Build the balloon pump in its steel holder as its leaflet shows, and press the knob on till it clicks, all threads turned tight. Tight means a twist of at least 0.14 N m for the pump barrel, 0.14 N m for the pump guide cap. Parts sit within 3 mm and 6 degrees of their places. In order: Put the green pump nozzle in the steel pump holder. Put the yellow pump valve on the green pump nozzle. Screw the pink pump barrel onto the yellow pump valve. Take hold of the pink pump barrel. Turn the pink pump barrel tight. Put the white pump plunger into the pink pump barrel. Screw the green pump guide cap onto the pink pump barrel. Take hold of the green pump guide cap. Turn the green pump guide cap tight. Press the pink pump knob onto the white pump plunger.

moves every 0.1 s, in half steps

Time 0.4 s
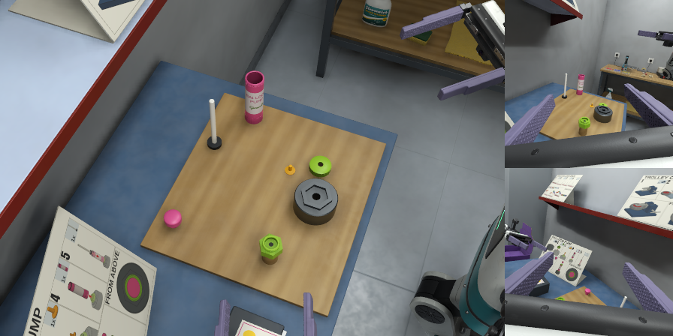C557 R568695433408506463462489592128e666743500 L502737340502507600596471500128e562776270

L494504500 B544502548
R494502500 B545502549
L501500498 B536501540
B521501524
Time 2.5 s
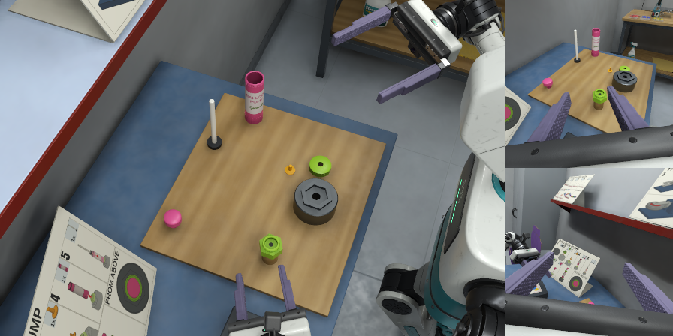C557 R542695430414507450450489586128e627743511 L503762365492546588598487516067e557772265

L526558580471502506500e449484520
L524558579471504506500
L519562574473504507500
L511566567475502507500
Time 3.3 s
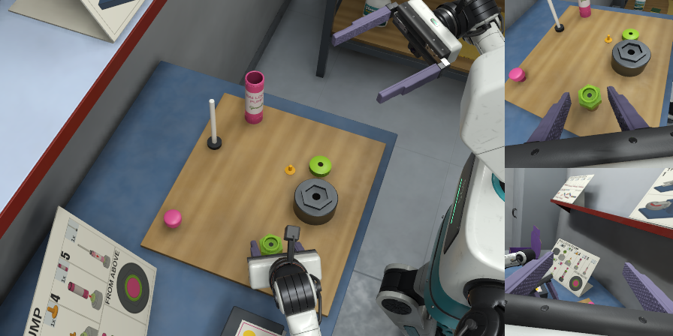C557 R542695430414507450450489586128e627743511 L509785390490572569599500514067e539773282

L500500500
hold
L498504502
L498516509
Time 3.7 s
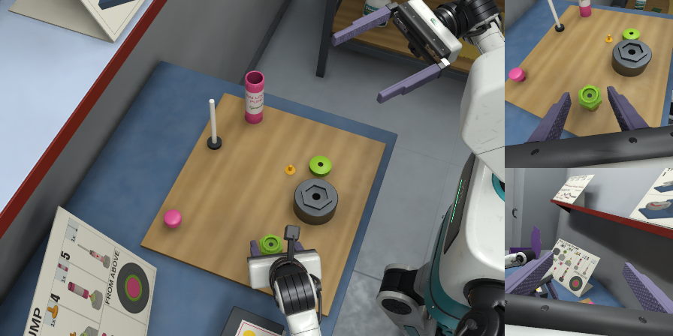C557 R542695430414507450450489586128e627743511 L509786390490572569599500514067e539773282

L498526519
L496530521
L496526519
L498516511
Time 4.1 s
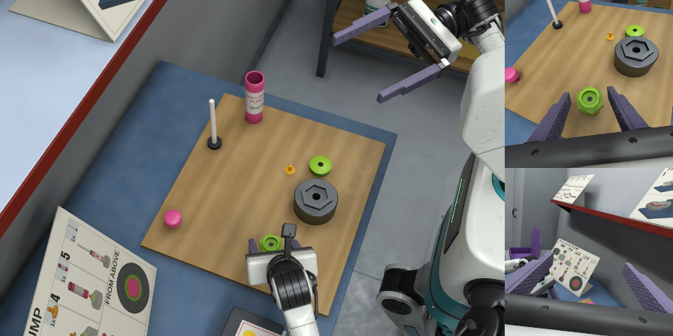C557 R542695430414507450450489586128e627743511 L508792395490572569599500514067e540776285

hold
hold
L500500498500500500472
hold
L500500500
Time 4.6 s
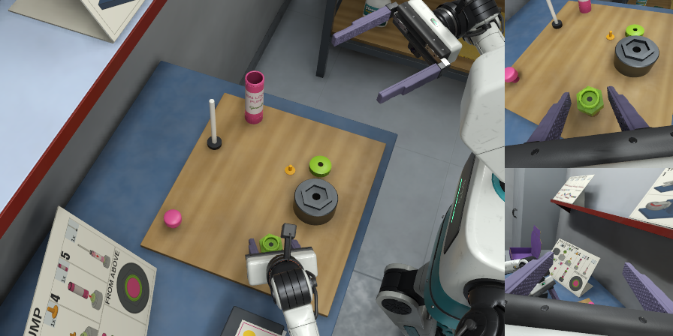C557 R542695430414507450450489586128e627743511 L508792395490572569599500514067e540776285

hold
hold
hold
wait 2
L500476500500500500490
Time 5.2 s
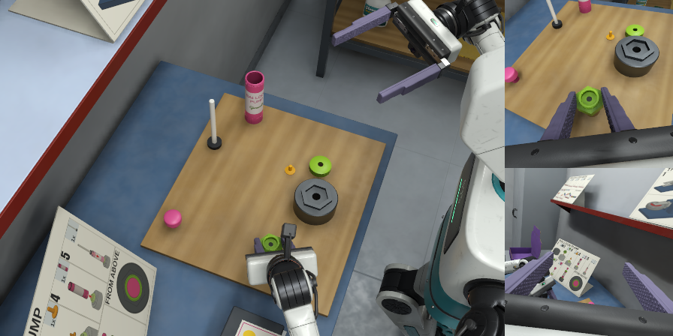C557 R542695430414507450450489586128e627743511 L508792395490572569599500514045e540776285

L500450500
L503430504
L506418511
L522422526
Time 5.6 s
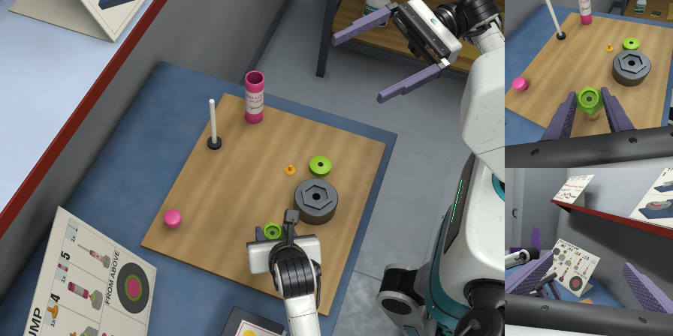C557 R542695430414507450450489586128e627743511 L509778396490572569599500514045e533771290

L535434544
L544442558e458484578
L549450564
L554472569
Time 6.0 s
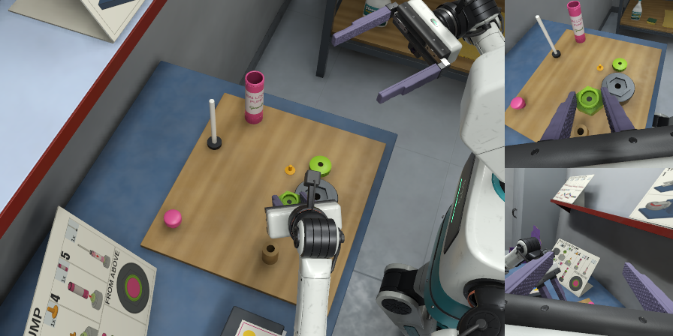C557 R542695430414507450450489586128e627743511 L518764407490572568599500514045e524767306

L557496572
L555518571
L549534564
L540540547
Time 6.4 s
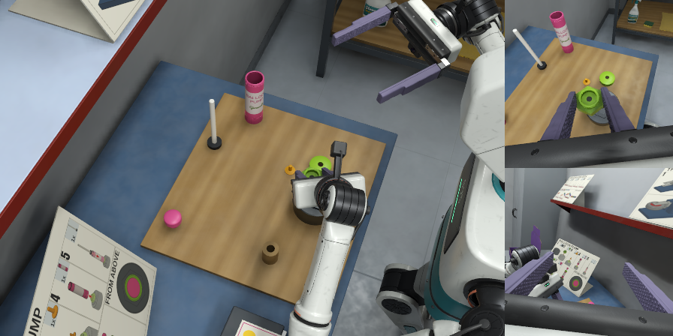C557 R542695430414507450450489586128e627743511 L530767422490572568599500514045e522768321

L527540531
L516542517
L508540509
L503522504
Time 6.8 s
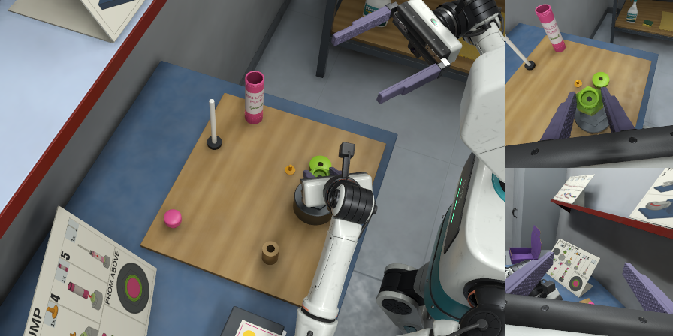C557 R542695430414507450450489586128e627743511 L534776427490572569599500514045e525773322

L500506500
hold
hold
L500516500
L500534500
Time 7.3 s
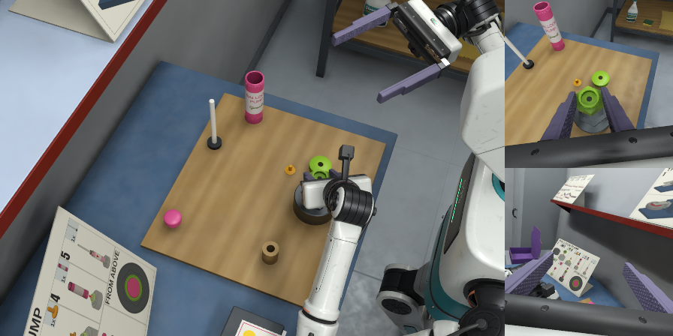C557 R542695430414507450450489586128e627743511 L535779427490572569599500514045e526774322

L500546498
L500548500
L500540500
L500528500
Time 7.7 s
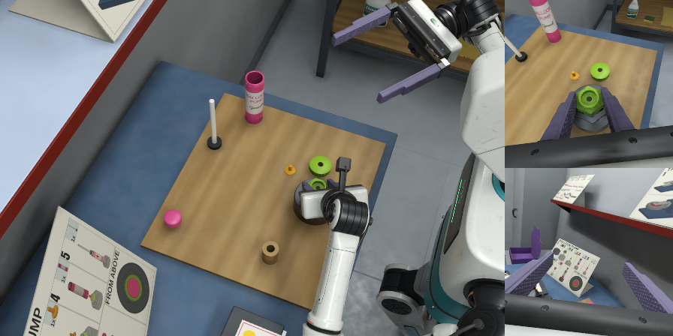C557 R542695430414507450450489586128e627743511 L534788427490572569599500514045e530778317

L500520500
L500516500
hold
L500502500
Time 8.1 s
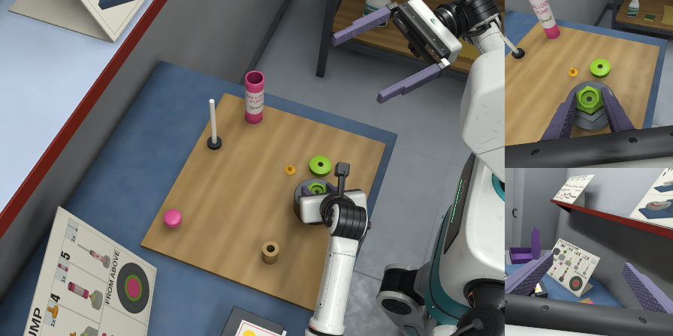C557 R542695430414507450450489586128e627743511 L534792427490572569599500514045e531780316

hold
hold
L500502500500498500519
hold
hold
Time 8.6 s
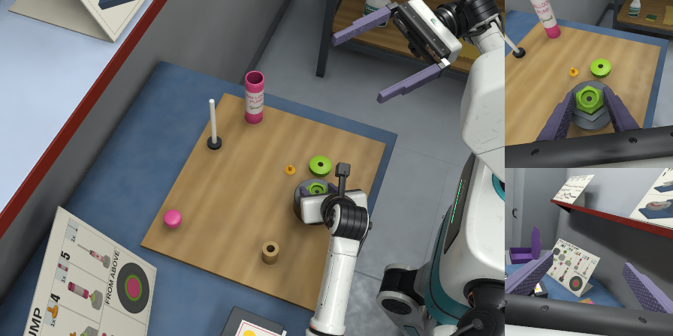C557 R542695430414507450450489586128e627743511 L534792427489572569599500515062e531780316

L500500500
hold
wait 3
R487522498499502494460 L500476492500496500500
R475548495500506488460 L496450480500492500500
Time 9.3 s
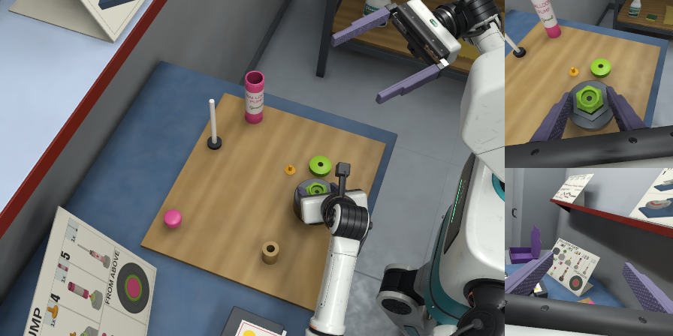C557 R541697430413508451450490586128e626743511 L535790426489572569599500516064e530779316

R462572491500508482460 L480436463500488500500
R453588489500510478500 L463432448500484500500
R449598490499512476460 L447434439500482500500e484470473
R449600492501512475460 L436440435500480500500
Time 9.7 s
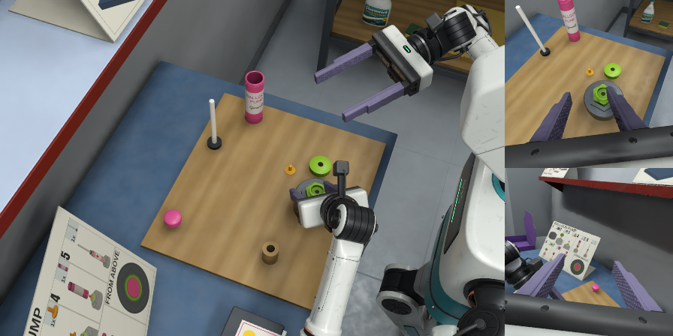C557 R531716428412521457456498590088e619747509 L527775416481572567596500527064e526773313

R456602496501512475460 L432444434500480500500
R462604504502512477469 L433444432500482500500
R472608514504512477500 L434444434500482500500
R482608522505512475500 L436448437500482500500
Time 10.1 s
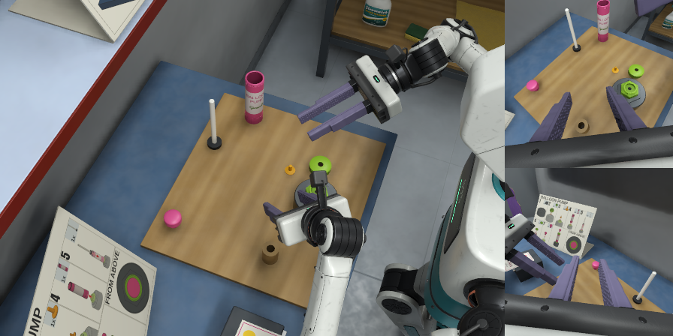C557 R523739429414538465464504593036e615754506 L512763401472571564591500541064e524765303

R492606530505512475500 L449458449500486502500
R502606538506512476500 L466470464500490502500
R511604547507512476500 L482484483
R518600551509510476500e541498510 L495494495500498500500
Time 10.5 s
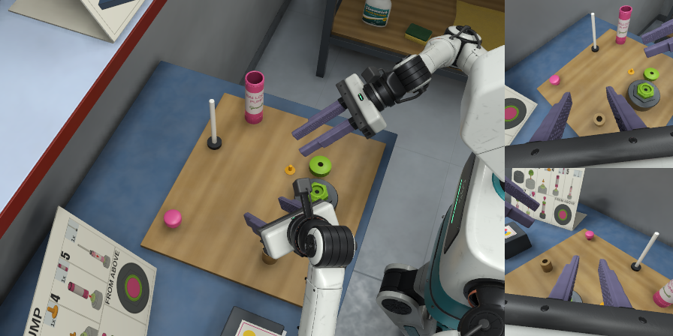C557 R523762437420554474473506596036e621758506 L504756393466571562588500548064e523761298

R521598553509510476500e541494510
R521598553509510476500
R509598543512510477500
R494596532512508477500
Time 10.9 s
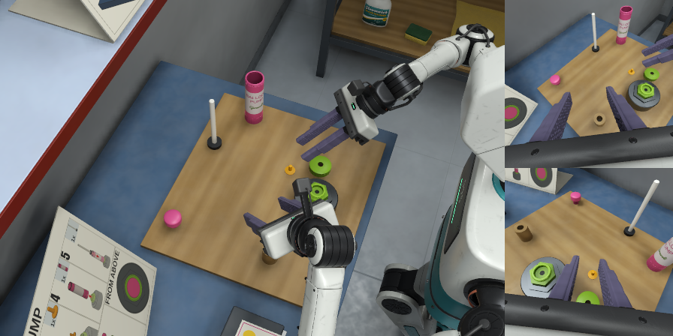C557 R526784448430569484481503598036e627759506 L504755393466571562588500548064e523761298

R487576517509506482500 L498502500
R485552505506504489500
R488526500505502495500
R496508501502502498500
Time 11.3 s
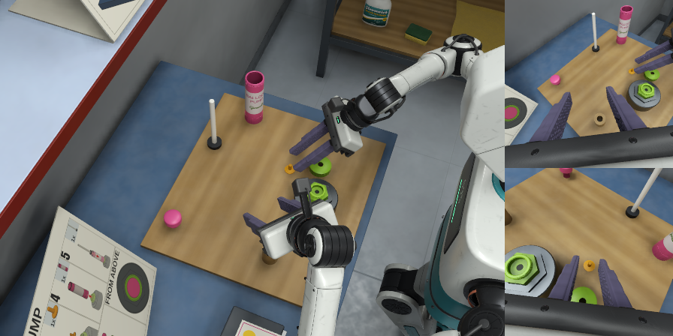C557 R523797450436576490484500599036e622764504 L504756393466571562588500548064e523761298

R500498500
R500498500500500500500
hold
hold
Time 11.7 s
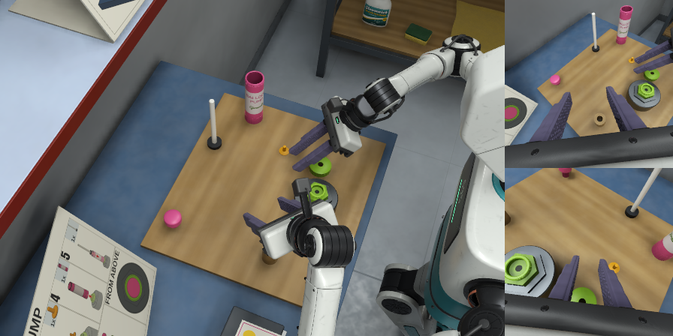C557 R523797450437577490485500599036e622764504 L504756393466571562588500548064e523761298

R496500513500506500500
R494500530500514500500
R490500543500520500500
R486504552500522500500
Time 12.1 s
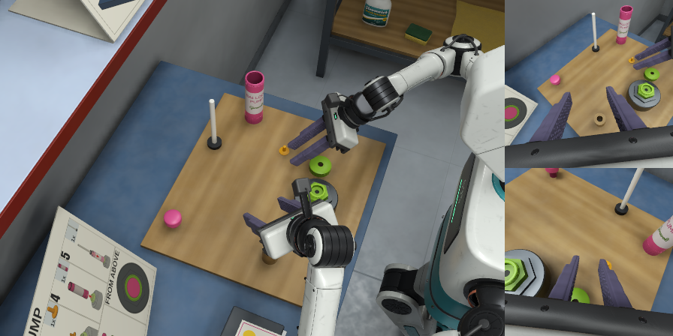C557 R522797456436577496494500600036e622764504 L504756393466571562588500548064e523761298

R481514547500516500500
R476522535500508500500
R478524521500504500500
R484524509
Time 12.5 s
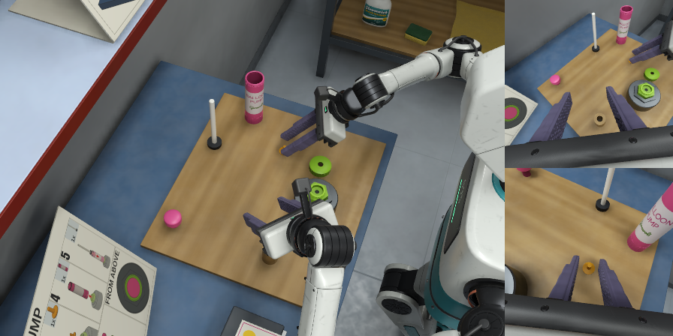C557 R517801464436577501502500600036e622765503 L504756393466571562588500548064e523761298

R491514504
hold
R500500498
R500500498500500500471
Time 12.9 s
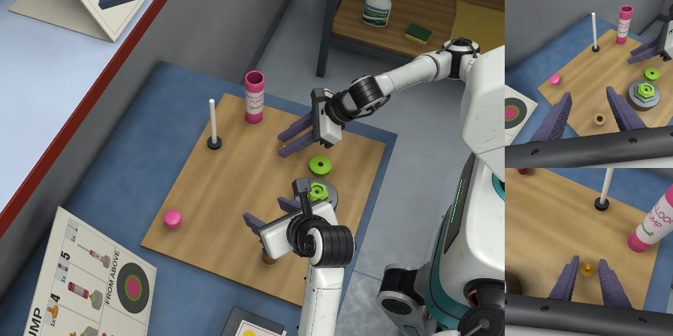C557 R516802464436577501502500600036e622765503 L504756393466571562588500548064e523761298

hold
hold
hold
hold
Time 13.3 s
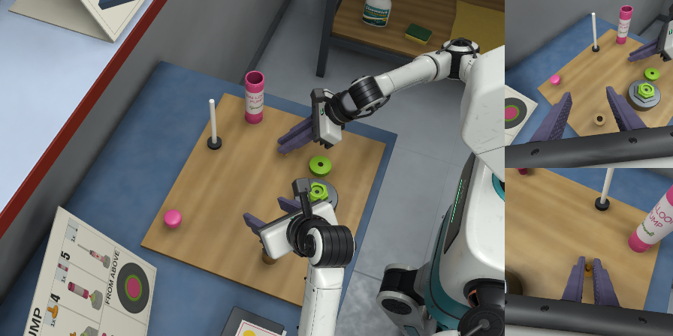C557 R516803464436577501502500600008e621765503 L504756393466571562588500548064e523761298

hold
R500500500500500500497
hold
hold
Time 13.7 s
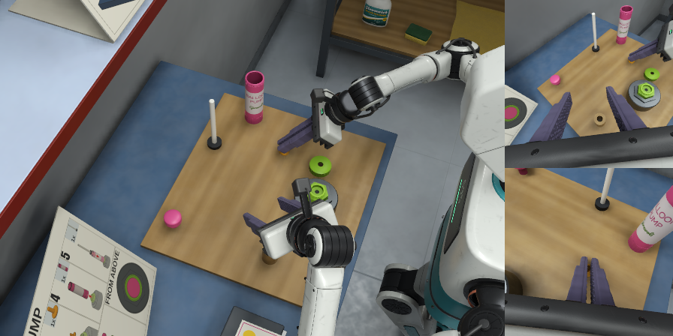C557 R516803464436577501502500600007e621765503 L504756393466571562588500548064e523761298

R502478498500492500500
R504454491500484500500
R513436471500476500500
R521432451500470500500
